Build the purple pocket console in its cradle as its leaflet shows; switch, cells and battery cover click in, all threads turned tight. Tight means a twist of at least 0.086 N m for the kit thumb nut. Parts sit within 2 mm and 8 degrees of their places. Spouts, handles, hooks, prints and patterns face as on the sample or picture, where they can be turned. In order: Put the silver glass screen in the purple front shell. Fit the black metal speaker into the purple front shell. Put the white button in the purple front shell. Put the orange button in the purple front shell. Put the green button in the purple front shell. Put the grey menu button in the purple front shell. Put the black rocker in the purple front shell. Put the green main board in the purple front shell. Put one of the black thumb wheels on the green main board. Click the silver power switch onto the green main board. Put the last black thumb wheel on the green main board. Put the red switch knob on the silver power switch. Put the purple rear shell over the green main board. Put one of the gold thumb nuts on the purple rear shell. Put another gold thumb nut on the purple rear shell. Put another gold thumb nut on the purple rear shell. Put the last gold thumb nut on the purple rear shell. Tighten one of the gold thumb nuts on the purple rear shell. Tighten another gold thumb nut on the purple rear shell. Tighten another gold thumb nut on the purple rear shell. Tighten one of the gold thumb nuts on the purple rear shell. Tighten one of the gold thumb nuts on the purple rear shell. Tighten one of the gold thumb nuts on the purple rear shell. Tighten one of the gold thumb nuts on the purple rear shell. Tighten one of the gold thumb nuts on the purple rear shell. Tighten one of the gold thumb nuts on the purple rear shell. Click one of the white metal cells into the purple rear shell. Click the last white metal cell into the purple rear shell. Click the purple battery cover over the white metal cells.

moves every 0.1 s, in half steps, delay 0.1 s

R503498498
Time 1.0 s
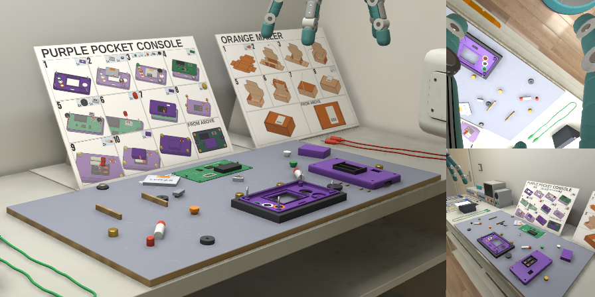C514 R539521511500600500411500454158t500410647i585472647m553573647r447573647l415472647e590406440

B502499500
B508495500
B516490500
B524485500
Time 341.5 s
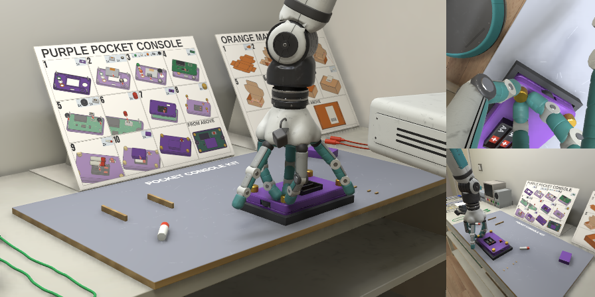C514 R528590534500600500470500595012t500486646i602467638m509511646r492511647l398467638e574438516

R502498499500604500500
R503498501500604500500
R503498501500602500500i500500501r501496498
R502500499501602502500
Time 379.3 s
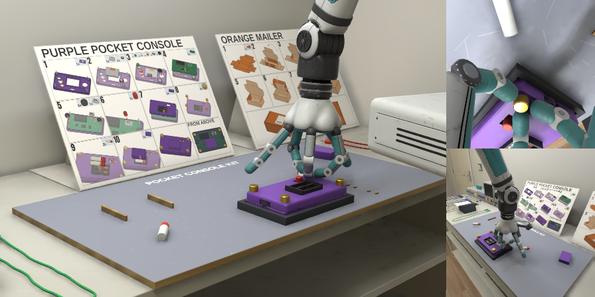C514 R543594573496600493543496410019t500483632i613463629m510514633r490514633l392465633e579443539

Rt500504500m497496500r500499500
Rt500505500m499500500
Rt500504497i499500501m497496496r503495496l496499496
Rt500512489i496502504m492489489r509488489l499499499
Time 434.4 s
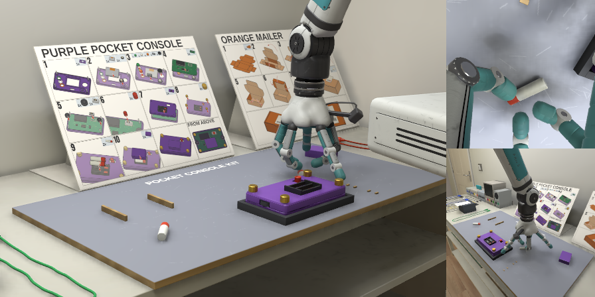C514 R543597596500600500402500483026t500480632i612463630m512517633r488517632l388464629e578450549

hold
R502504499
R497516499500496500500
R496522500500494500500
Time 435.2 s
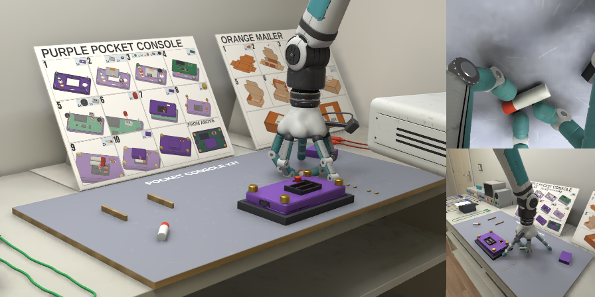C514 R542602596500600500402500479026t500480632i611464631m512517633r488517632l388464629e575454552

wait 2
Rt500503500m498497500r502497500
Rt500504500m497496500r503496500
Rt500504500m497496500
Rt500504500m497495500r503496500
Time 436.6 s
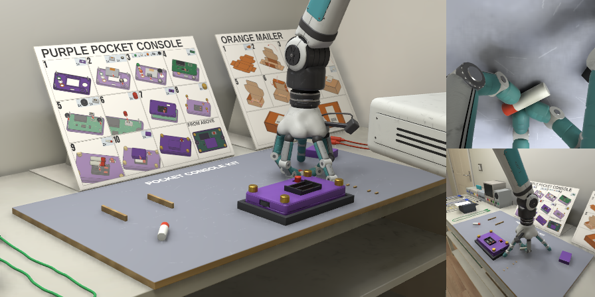C514 R542602596500600500402500479011t500485632i606465635m508511632r493511632l391465632e575454552

R502494499t500504497i496502503l506502505
R502490499i496502503l506502505
R503478498i496501503l506502504
R502458496500502500500i496501503l507502504
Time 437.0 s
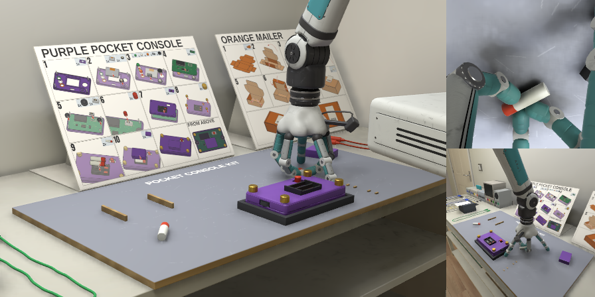C514 R542601596500600499402500479011t500485632i601467639m507511633r493511632l398467638e575453551

R501442483500512500500l507502504
R501434460501528502500i499500500m499497498l507502504
R500442429500546500500l507502504
R499460401500562500500
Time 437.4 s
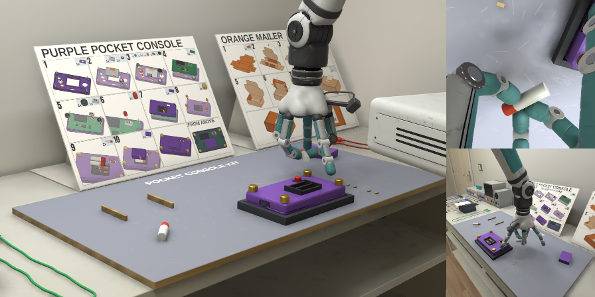C514 R542589590500600500400500494011t500485632i598468641m508511633r493511632l405469642e580446544

R499478385500572500500l505501502
R499490378500576500500
R499504385498570501500
R500516398498560501500
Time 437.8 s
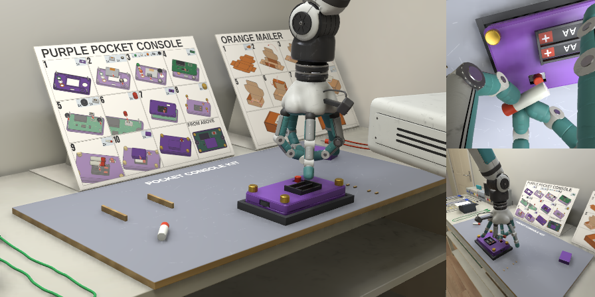C514 R541585565500600501411500545011t500485632i595469643m508511633r493511632l411471645e583438529

R500522425497546499500
R501524457498526501500
R502518480498512501500
hold
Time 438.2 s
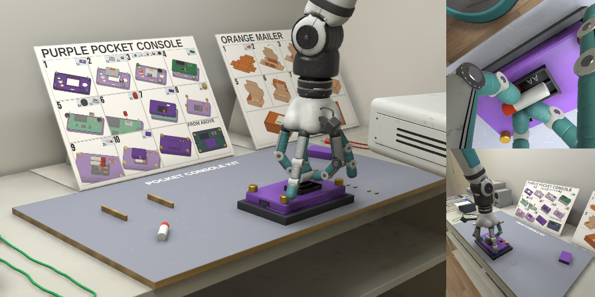C514 R541590551500600501427500569011t500485632i595469643m508511633r493511632l412471645e580437524

hold
hold
R502504499
R500508500500502500500
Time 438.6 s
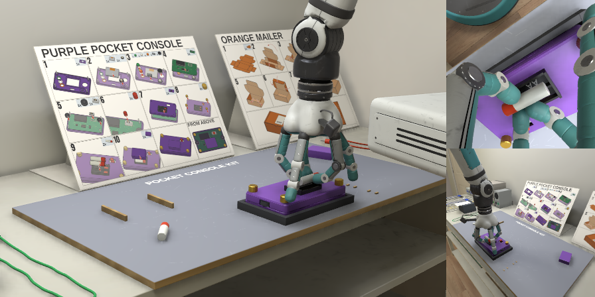C514 R541590551500600500428500569011t500485632i595469643m508511633r493511632l411471645e580437524

R499510498500504500500t500505497m500497499r500497499
R499508498
hold
hold
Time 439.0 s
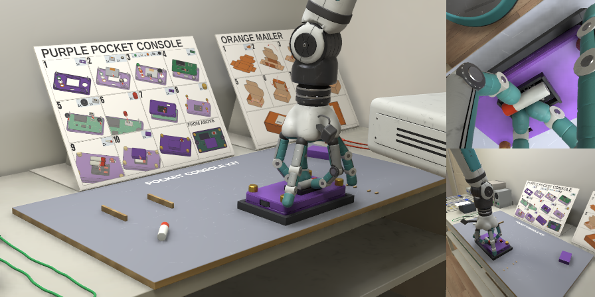C514 R540592551500600500429500571011t500486632i595469643m508511633r493511632l411471645e578438525

hold
Rt500502498i502499499m500498499r500498499
Rt500499500i501500500m500499500r500499500
Rm500501500r500501500
Rm501501500r499501500
Rt500499500m501501500r499501500
Ri502499499m502502500r498502500l498500499
Rt500498500i504498497m502502500r498502500l496499498
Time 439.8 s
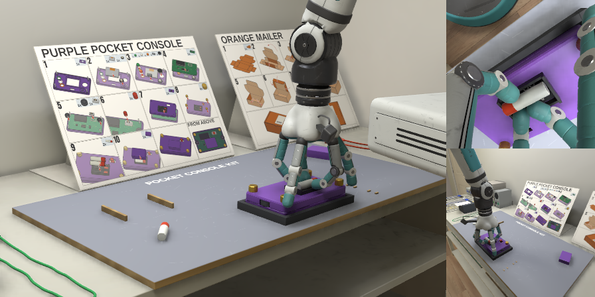C514 R540592551500600500429500571014t500484633i594469644m509512633r492512633l411471645e578438525

hold
R503496501i507498495l491497496
R503492501t500501500i511497492l486495492
R502486499i511497492l485495490
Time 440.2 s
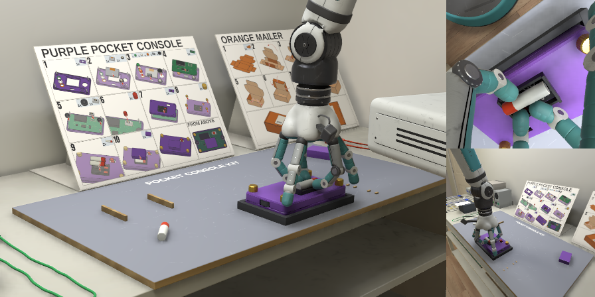C514 R540592551500600500429500571019t500482633i599467640m510514633r490514633l404469642e578438525

R502482499i510497492l488496491
R503480498500502500500i507498494l491497493
R505482492
R508488486i503499497l497499497
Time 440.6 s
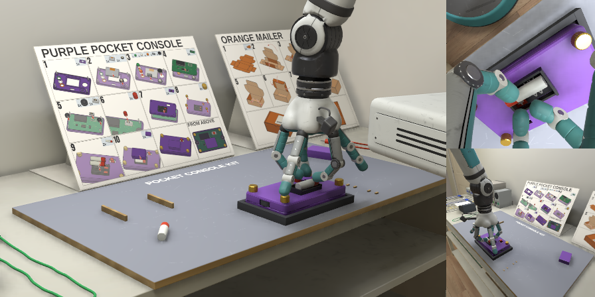C514 R540589550500600500430500571018t500483633i610464632m510514633r490514633l389464631e580437523

R510494482500502500500
R509498485l498500498
R505502490i503499497l497499497
R504502495i503499497
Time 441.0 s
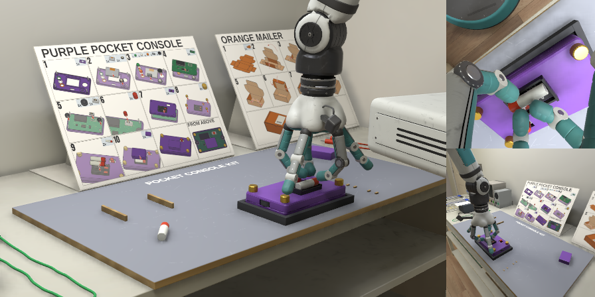C514 R541588547500600500431500572018t500483633i611464631m510514633r490514633l390464632e582435521

R503500498
Rl497499497
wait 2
R502504499
R502510499501500502500
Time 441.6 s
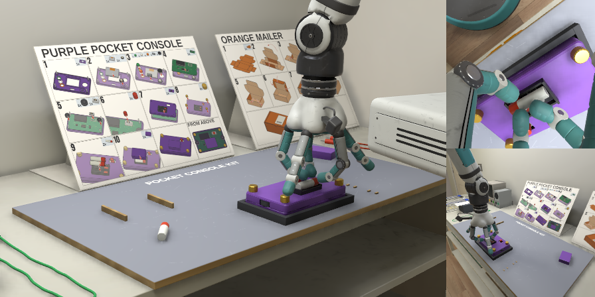C514 R542588547500600500430500572018t500483633i611464630m510514633r490514633l389464631e582436521

R502512499
R503512501
R504514500
R503516498
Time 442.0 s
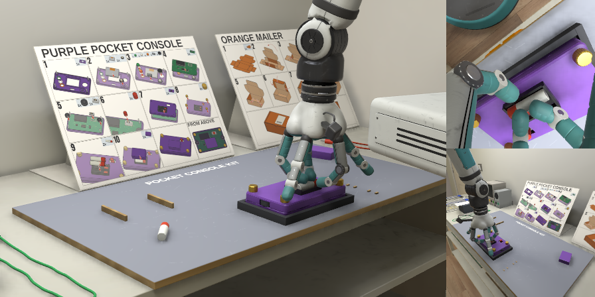C514 R541590547500600500430499572017t500483633i611464630m511513632r491513631l389464631e580436522

R502516499m499501501
R503518501
R504522500m500503503r500504504
R506526499m500504505
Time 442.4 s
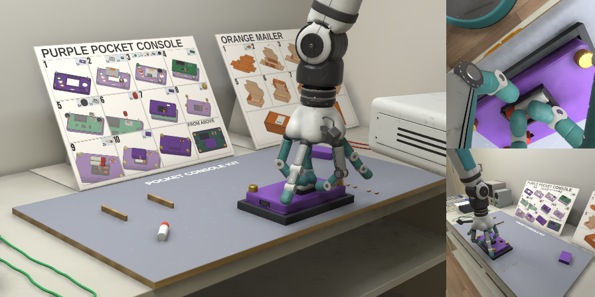C514 R541592547499600501431499572014t500483633i611464630m510511629r490510629l389464631e579437523

R507524496m500506507r500507507
R508522495m500507509r500508509
R508516495m500509510r500509510
R508508495m500510510r500510511
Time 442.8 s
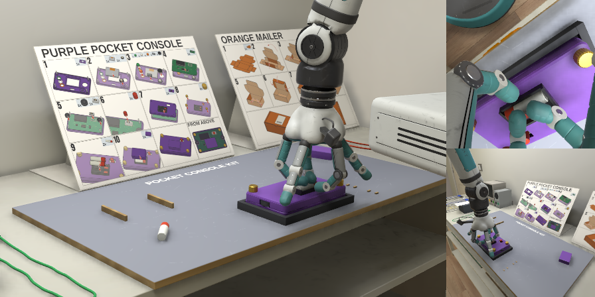C514 R541592547498600501431498572014t500483633i612464630m510510628r489509628l389464630e578438523

R508498497r500511510
R506490499m501510508r500511508
R503488501
R501490502
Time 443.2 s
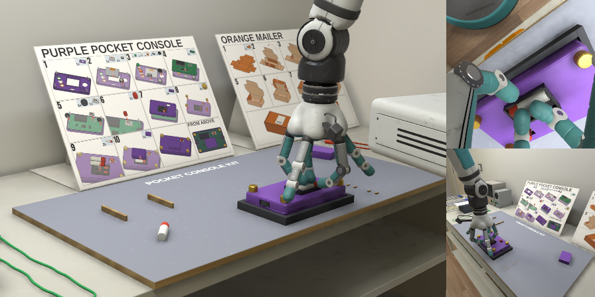C514 R542590546499600501430499572021t500483633i612464630m509517636r491517636l389464630e580436522

R501494502m501502501r499503501
R503496501m500496496r500495496
Rm500494495r500493495
Rm500494495
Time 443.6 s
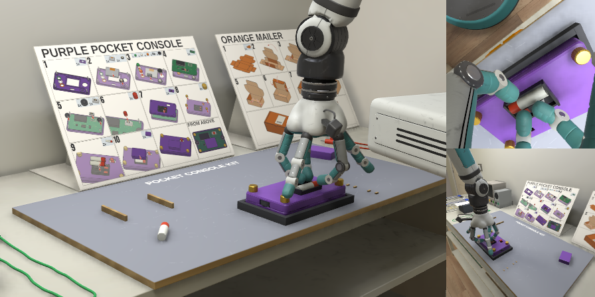C514 R542589547500600500430500572023t500483633i612464630m510518636r490519636l388464630e581436521

R501498497t500499500m500497498
R494494494500496500500t500497500m501501499r499501499
R481490488500490500500
R452494473500478500500
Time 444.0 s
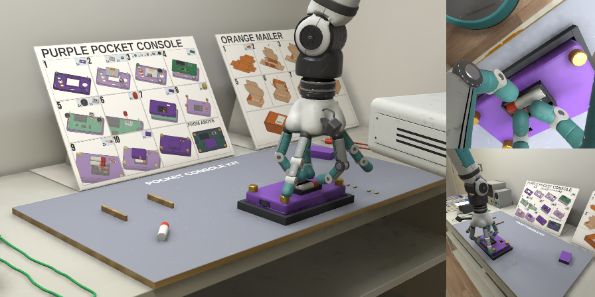C514 R540588546500600500429500570021t500482633i612464630m511515633r489515633l388464630e581436521

R424498458500464500500
R401498447500456500500
R390498441498454501500
R388498438498456501500
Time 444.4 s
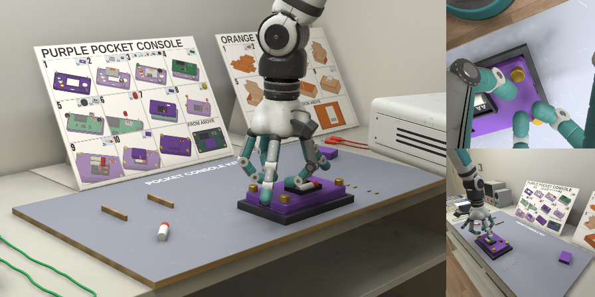C514 R522588537500600501413500549023t500480633i612464630m511516633r489516633l388464630e574438517

R385498437498458501500
R385500437498460501500
R388504438499462503500
R397520444499466503500
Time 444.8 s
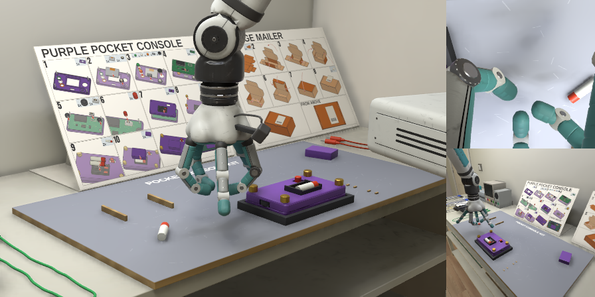C514 R497588523501600500402501519023t500480633i612464630m511516633r489516633l388464630e561445512

R411534452498472501500
R442536468498482501500
R471526483499492503500
R492512495
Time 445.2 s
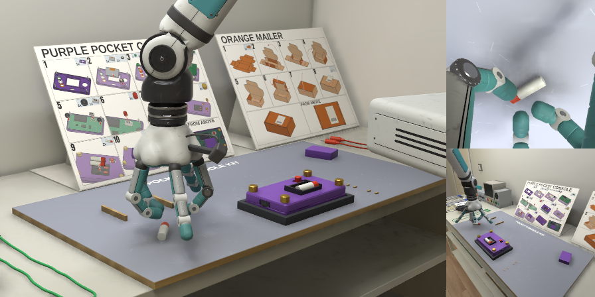C514 R480595514501600500400501501023t500480633i612464630m511516633r489516633l388464630e549455508

R502502499
hold
R502498499500500500500
hold
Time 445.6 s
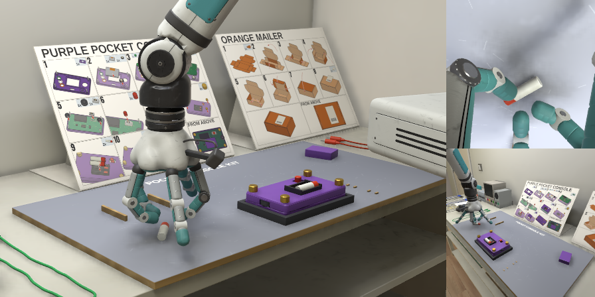C514 R479596514500600500400500501023t500480633i612464630m511516633r489516633l388464630e547457507

R503500501
R500504500500502500500
R497512499
R497518499500502500500
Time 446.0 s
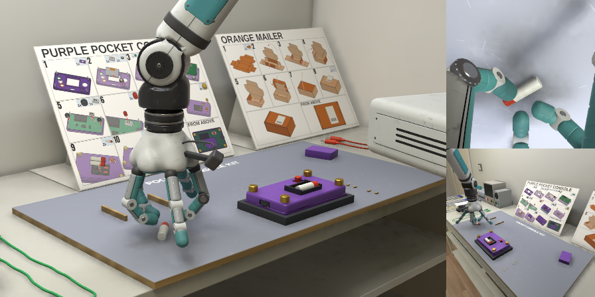C514 R479597514500600500400500502023t500480633i612464630m511516633r489516633l388464630e547457508

R500520500
R500516500501502502500
R502510499
R502504499
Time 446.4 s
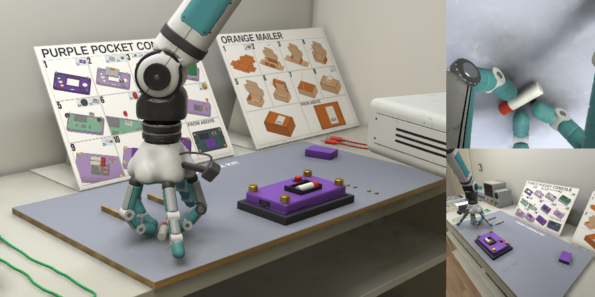C514 R478601514500600500400500503023t500480633i612464630m511516633r489516633l388464630e544460508

hold
R503498501
hold
Rt500502500i501500499m499498500r501498500l499500499
Rt500506500m497496500r503495500
Rm497496500
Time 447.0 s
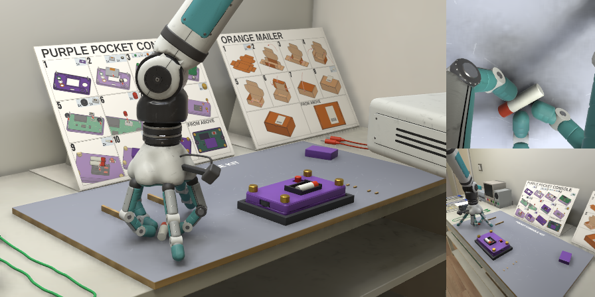C514 R478602514500600500400500503023t500481633i612464630m511516633r489516633l388464630e544461508

Rt500505500m497495500r503495500
Rt500506499m497495499r503495499
Rt500500499m498497499r500499499
Rt500503498m499498498r502498498
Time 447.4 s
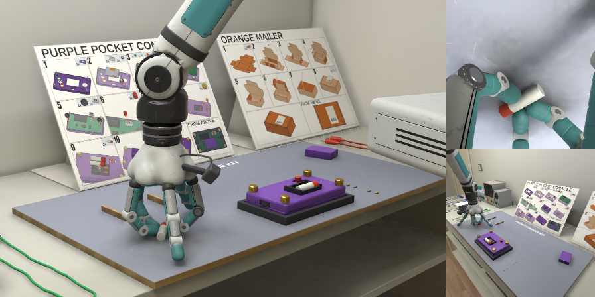C514 R478601514500600500400500503012t500486634i611464631m508512634r492512634l390464631e544460508

Rt500505496i499500501m498497496r503496496l501500501
Ri495501504l505502504
Ri493502506m498496497l507502506
Ri493502506l507502505
